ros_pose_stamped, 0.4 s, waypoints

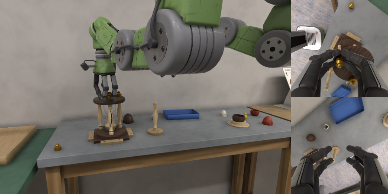R 543 -194 262, 0 0 -100, -80 -60 0, 37, tips 18 -27 147, 18 26 147, -18 26 147, -18 -26 147. L 560 126 188, 0 -1 -100, 100 5 0, 0, tips 18 9 143, 18 -5 142, -18 -17 146, -18 18 146. Base. Camera -131 440 334, 79 -58 -20, -60 -80 -1
right_pose: {position: {x: 0.5429, y: -0.1942, z: 0.2617}, orientation: {x: -0.894, y: 0.448, z: 0.000, w: 0.002}}
right_gripper: {position: 0.0365}
right_thumb: {thumb_x: 0.0184, thumb_y: -0.0265, thumb_z: 0.1467}
right_index: {index_x: 0.0184, index_y: 0.0260, index_z: 0.1467}
right_middle: {middle_x: -0.0184, middle_y: 0.0260, middle_z: 0.1467}
right_ring: {ring_x: -0.0184, ring_y: -0.0260, ring_z: 0.1467}
left_pose: {position: {x: 0.5603, y: 0.1262, z: 0.1876}, orientation: {x: 0.689, y: 0.725, z: -0.002, w: 0.002}}
left_gripper: {position: 0.0000}
left_thumb: {thumb_x: 0.0184, thumb_y: 0.0091, thumb_z: 0.1435}
left_index: {index_x: 0.0184, index_y: -0.0048, index_z: 0.1425}
left_middle: {middle_x: -0.0184, middle_y: -0.0171, middle_z: 0.1465}
left_ring: {ring_x: -0.0184, ring_y: 0.0176, ring_z: 0.1464}
base: {forward: 0.0000, left: 0.0000, turn_left: 0.000}

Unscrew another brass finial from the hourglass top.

right_pose: {position: {x: 0.5428, y: -0.1940, z: 0.2617}, orientation: {x: -0.894, y: 0.448, z: 0.000, w: 0.002}}
right_gripper: {position: 0.0369}
right_thumb: {thumb_x: 0.0184, thumb_y: -0.0267, thumb_z: 0.1467}
right_index: {index_x: 0.0184, index_y: 0.0263, index_z: 0.1468}
right_middle: {middle_x: -0.0184, middle_y: 0.0263, middle_z: 0.1468}
right_ring: {ring_x: -0.0184, ring_y: -0.0263, ring_z: 0.1468}
left_pose: {position: {x: 0.5481, y: 0.1209, z: 0.1880}, orientation: {x: 0.364, y: 0.931, z: -0.001, w: 0.002}}
left_thumb: {thumb_x: 0.0184, thumb_y: 0.0079, thumb_z: 0.1430}
left_index: {index_x: 0.0184, index_y: -0.0026, index_z: 0.1416}
left_middle: {middle_x: -0.0184, middle_y: -0.0025, middle_z: 0.1415}
left_ring: {ring_x: -0.0184, ring_y: 0.0035, ring_z: 0.1416}
